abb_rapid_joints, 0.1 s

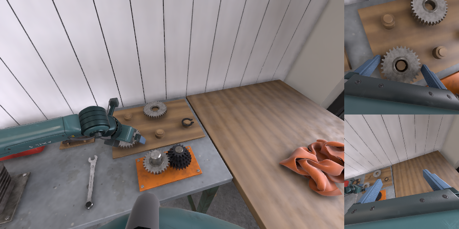R joints 80 115 -32 131 -71 69 25, 329 -385 408, 83 9 -55, 8 -100 -4, 110. L joints 72 40 -90 110 -130 66 53, 494 100 20, 44 -19 -88, -40 -92 -1, 110. Torso joints 351. Base. Head -8 43. Camera 111 -12 476, 72 -10 -68, -14 -99 0
T_ROB_R: MoveAbsJ [80.4,114.6,-31.9,131.0,-71.3,69.3,25.0], vmax, fine, tool0;
T_ROB_R: g_MoveTo 110.0;
T_ROB_L: MoveAbsJ [71.6,40.2,-89.6,110.2,-130.0,65.8,53.1], vmax, fine, tool0;
T_ROB_L: g_MoveTo 110.0;
Set_torso [351.0];
Set_base [0.0,0.0,0.0];
Set_head [-8.0,43.0];

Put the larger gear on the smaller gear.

T_ROB_L: g_MoveTo 79.0;
Set_base [-0.1,0.0,0.0];
